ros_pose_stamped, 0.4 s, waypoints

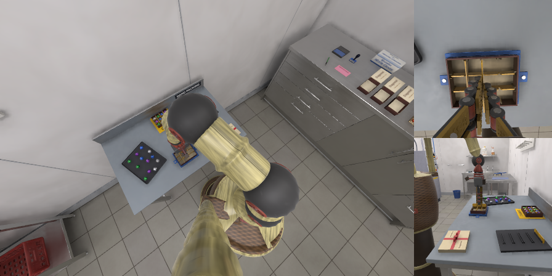R 239 423 74, 0 -1 -100, 76 -65 0, 1. Base. Camera 29 212 999, 35 8 -93, 24 -97 0
pose: {position: {x: 0.2385, y: 0.4228, z: 0.0739}, orientation: {x: 0.908, y: 0.419, z: -0.003, w: 0.001}}
gripper: {position: 0.0012}
base: {forward: 0.0000, left: 0.0000, turn_left: 0.000}

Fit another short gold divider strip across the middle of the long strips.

pose: {position: {x: 0.2385, y: 0.4228, z: 0.0599}, orientation: {x: 0.908, y: 0.418, z: -0.002, w: 0.001}}
gripper: {position: 0.0000}
base: {forward: 0.0004, left: -0.0002, turn_left: 0.000}
